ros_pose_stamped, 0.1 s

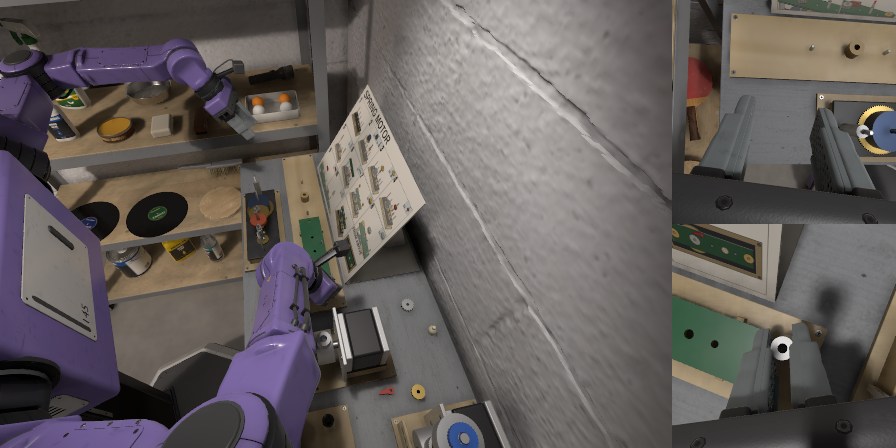R 519 -117 64, 46 10 -89, 20 -98 0, 15. L 524 344 188, 45 -22 -87, -43 -90 0, 44. Base. Camera 374 -417 721, 29 54 -79, 87 -49 -2
right_pose: {position: {x: 0.5185, y: -0.1168, z: 0.0638}, orientation: {x: -0.966, y: -0.100, z: -0.238, w: 0.026}}
right_gripper: {position: 0.0149}
left_pose: {position: {x: 0.5235, y: 0.3443, z: 0.1881}, orientation: {x: 0.942, y: -0.215, z: 0.253, w: 0.058}}
left_gripper: {position: 0.0444}
base: {forward: 0.0000, left: 0.0000, turn_left: 0.000}

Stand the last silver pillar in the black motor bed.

right_pose: {position: {x: 0.5187, y: -0.1167, z: 0.0936}, orientation: {x: -0.966, y: -0.100, z: -0.239, w: 0.026}}
right_gripper: {position: 0.0114}
left_pose: {position: {x: 0.5234, y: 0.3444, z: 0.1882}, orientation: {x: 0.942, y: -0.215, z: 0.253, w: 0.058}}
base: {forward: -0.0001, left: 0.0000, turn_left: 0.000}
